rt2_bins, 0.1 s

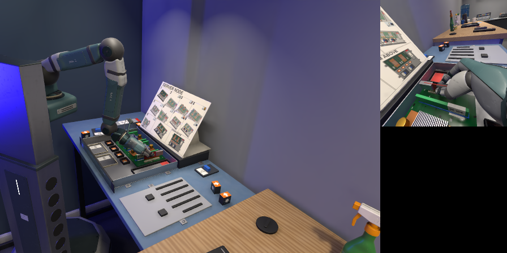R 200 -467 897, 64 -40 -66, -55 -84 -2, 0, tips 15 35 124, 16 55 126, 6 45 63. Base. Camera -791 -983 1548, 87 29 -40, 35 -93 9

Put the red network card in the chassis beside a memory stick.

0 128 128 127 129 124 127 255 128 128 128 128 128 128 128 128 128 128 128 128
